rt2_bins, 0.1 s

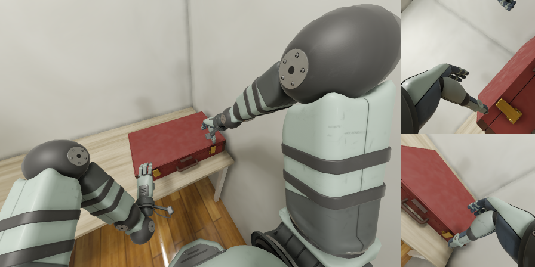R 518 -208 286, 6 3 -100, 99 15 6, 80, tips 12 -7 104, 17 85 105, 3 85 105, -10 86 102. L 454 76 201, 78 -9 -61, -61 9 -79, 80, tips 13 7 104, 18 -86 105, 3 -85 105, -11 -86 102. Base. Head -20 46. Camera 130 -28 731, 65 -24 -72, -34 -94 0

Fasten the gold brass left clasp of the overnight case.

1 128 128 128 128 128 128 2 128 128 128 128 128 128 128 128 128 128 128 128 128 128 128 128 128 128 2 128 128 128 128 128 128 128 128 128 128 128 128 128 128 128 128 128
